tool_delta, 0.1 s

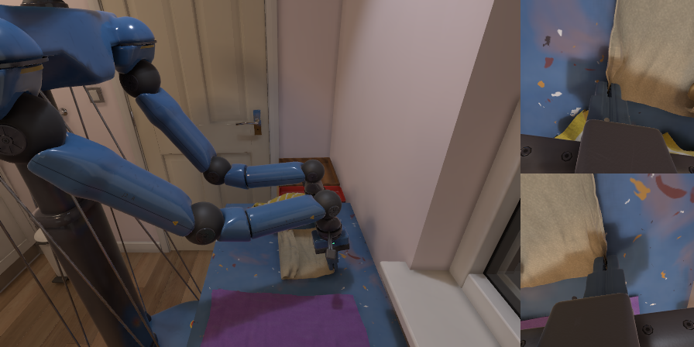R 187 644 584, 14 99 0, 99 -14 2, 3. L 180 645 766, 14 99 0, -99 14 -2, 3. Base. Camera 1504, -2 48 87, 100 5 0

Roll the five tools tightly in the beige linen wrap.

R499495485499500500501 L499505485502500500501 B500500500
